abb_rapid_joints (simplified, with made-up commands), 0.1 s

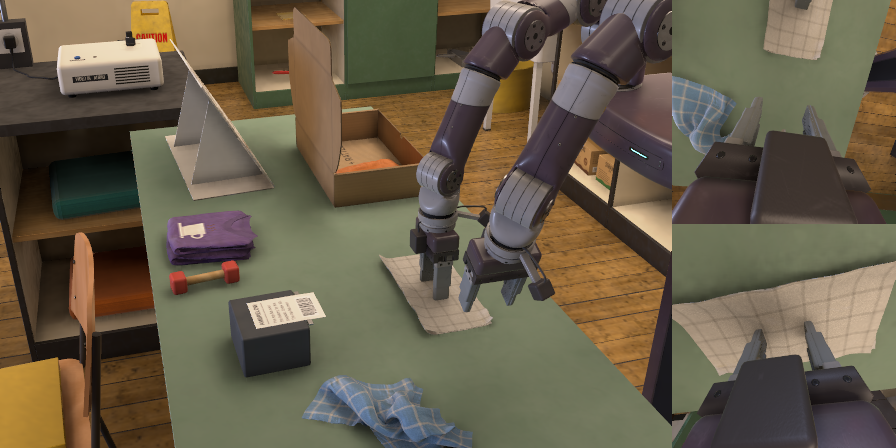R joints -23 60 30 61 -1 29 23, 481 -8 15, 0 -1 -100, 1 -100 1, 56. L joints 16 44 26 77 31 45 -131, 492 233 137, 0 -38 -93, -100 1 0, 59. Torso joints 811. Base. Camera 970 1190 815, -22 -86 -47, -97 25 -1
T_ROB_R: MoveAbsJ [-23.5,59.7,30.5,60.8,-0.8,29.4,23.4], v10, fine, tool0;
T_ROB_R: g_MoveTo 56.0;
T_ROB_L: MoveAbsJ [16.5,43.6,26.1,76.7,30.8,44.6,-131.2], v10, fine, tool0;
T_ROB_L: g_MoveTo 59.0;
Set_torso [811.3];
Set_base [0.0,0.0,0.0];

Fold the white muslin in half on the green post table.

T_ROB_R: MoveAbsJ [-23.5,59.9,30.5,60.6,-0.8,29.2,23.5], v10, fine, tool0;
Set_base [0.1,0.0,0.0];
